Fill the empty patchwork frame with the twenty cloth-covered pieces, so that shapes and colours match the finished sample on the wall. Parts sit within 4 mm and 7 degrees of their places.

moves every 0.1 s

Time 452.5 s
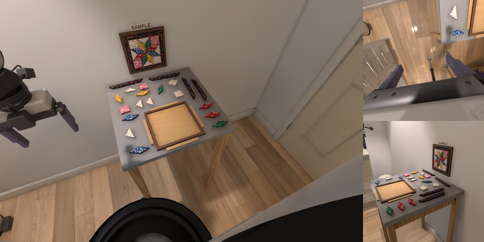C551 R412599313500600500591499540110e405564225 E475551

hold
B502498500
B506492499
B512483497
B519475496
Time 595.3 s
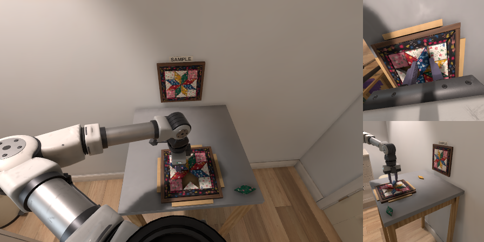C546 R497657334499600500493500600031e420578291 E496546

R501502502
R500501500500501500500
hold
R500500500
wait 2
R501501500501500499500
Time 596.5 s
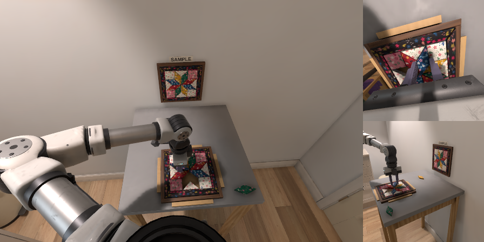C546 R498660334500600501494499600031e420580292 E496546

R499504500501500500500
hold
hold
R500500500500500500513
hold
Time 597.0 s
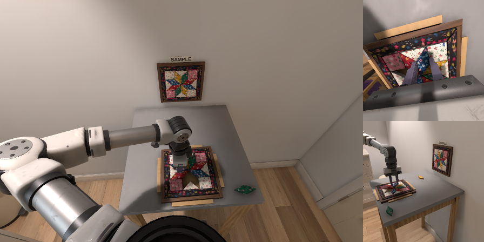C546 R498661335500600502494498600031e420581292 E496546

hold
hold
hold
R500496500
R500489501
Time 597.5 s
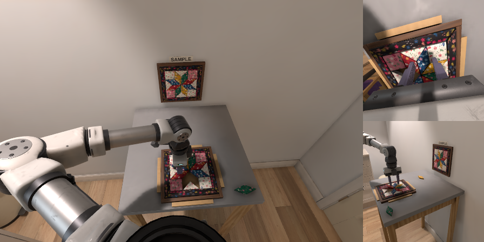C546 R498659334500600501494499600044e420580292 E496546

R497489511500497500500
R494495525500493500500
R491500539499490500500
R488500550499488500500
R487500554500487500500
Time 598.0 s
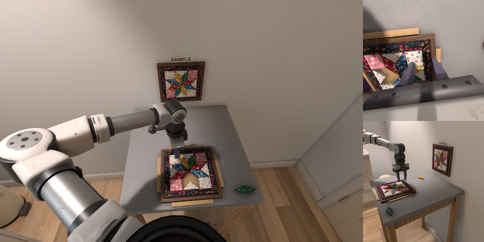C546 R494657353500600500478500597044e423579296 E496546

R487500555501486500500
R487500555500486500500
R486500555500486500500
R486501555501487501500
R487502555501487501500
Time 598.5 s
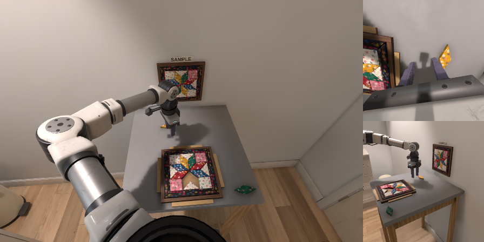C546 R487658382500600500454500589044e433582309 E496546

R490504546501489500500
R492506533501492500500
R495504518501495500500
hold
R500500501
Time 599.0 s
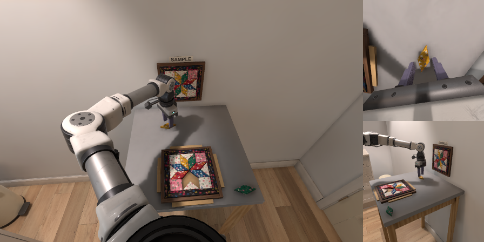C546 R484660394500600500445500583044e441585316 E496546

hold
hold
R500507500500501501500
R500512501
R500511501
R500506500
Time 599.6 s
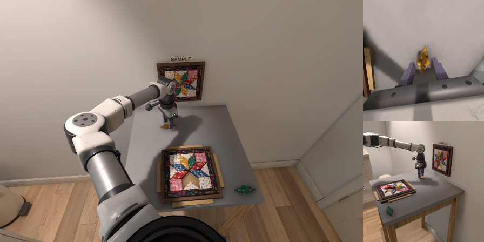C546 R484663394499600500445500584044e441586316 E496546

hold
hold
hold
R500500500500500500483
hold
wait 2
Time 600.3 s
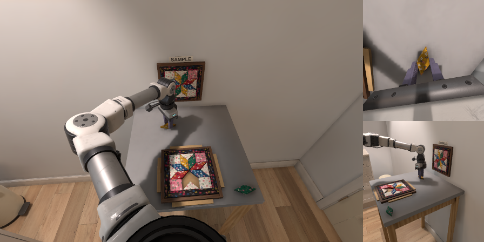C546 R485664394499600500445500584031e441586316 E496546

hold
hold
R500494500500500500495
R500483499
R503477491500504500500
R509479478500511500500e487491489
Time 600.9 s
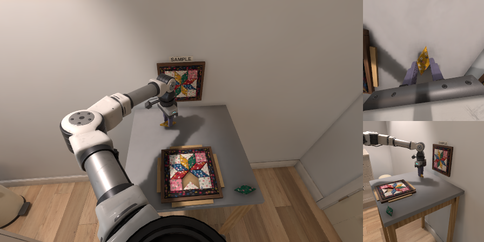C546 R485658393499600500447500585031e440583315 E496546

R514486465500518500500
R518495453500524500500
R521500447499527500500
R522501445499528500500
R522501445499528500500
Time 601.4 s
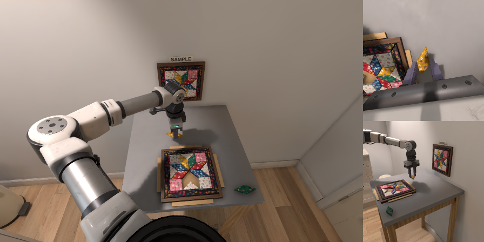C546 R494654369499600502488498599031e430580305 E496546

R522501445499528500500
R522501445498528500500
R522500445498528500500
R522501445499528499500
R522502445499528499500
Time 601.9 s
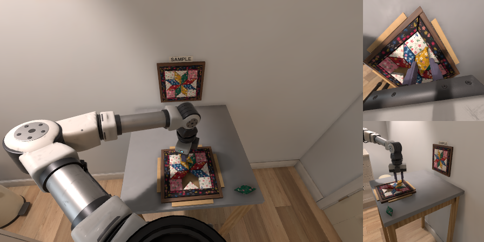C546 R506654339500600501538499592031e425577300 E496546

R520504450499525500500e501504501
R517507460499520500500
R511508474499514500500
R505506487500507500500
R502503495500502500500
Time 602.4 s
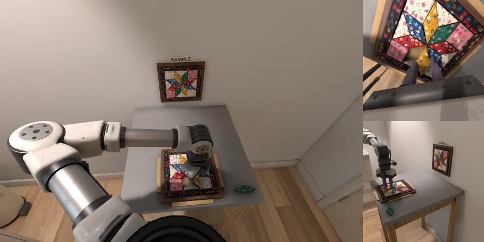C546 R513657321500600501566499575031e426579301 E496546

hold
hold
hold
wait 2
R500502501
R500503502500501500500
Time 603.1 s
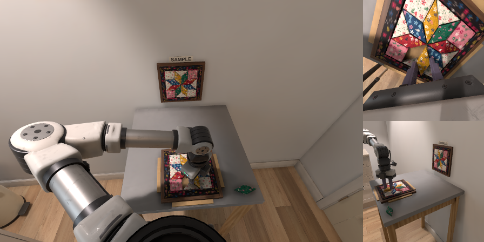C546 R513658321500600501566500575031e426579301 E496546

R501505501
R501505501
R500505501
R500505500
R501504499
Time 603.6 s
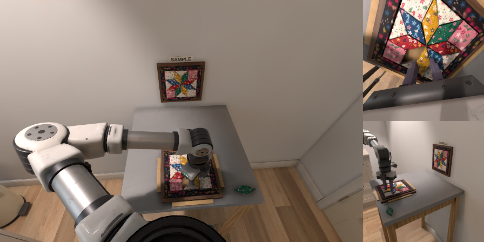C546 R513661321500600501566500575031e427580301 E496546

hold
hold
hold
R500500500500500500513
hold
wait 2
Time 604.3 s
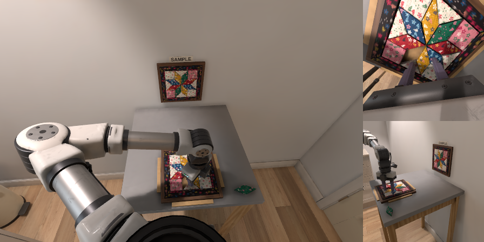C546 R513661321500600501566500575044e427581302 E496546

hold
hold
R500497500
R501490500
R507488498500498500500
R520493496500495500500
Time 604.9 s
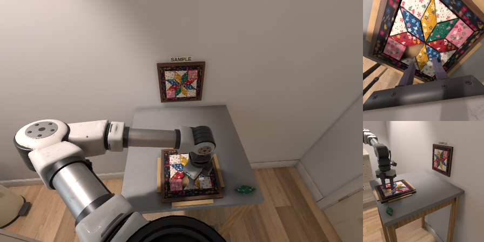C546 R516657321500600501565499576044e428579302 E496546

R534498494500493500500
R545500492500491500500
R551500491500489500500
R554500490500488500500
R554501490500489499500e555513534
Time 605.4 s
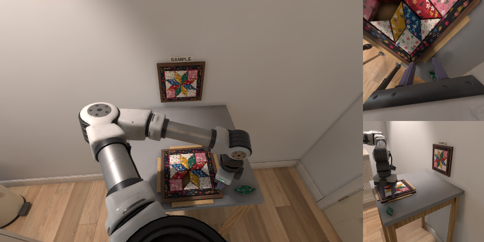C546 R541657316499600500549500587044e449583322 E496546

R554502490500489499500e555514529
R548503492500490500500e550512523
R535505494500492500500e538511514
R521506496501495499500e521507507
Re508503502
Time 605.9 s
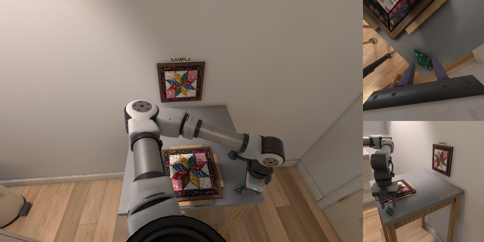C546 R560660312500600501537499593044e472589332 E496546

R502501500
hold
hold
hold
R501506500499500500500
R502512499
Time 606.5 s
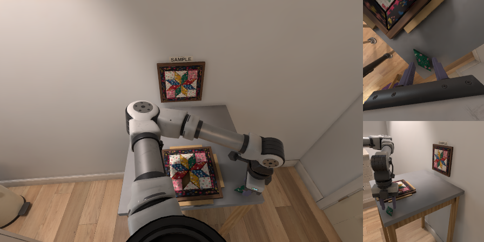C546 R561661312500600500537500593044e472590332 E496546

R501511499
R500506500
hold
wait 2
R500500500500500500484
hold
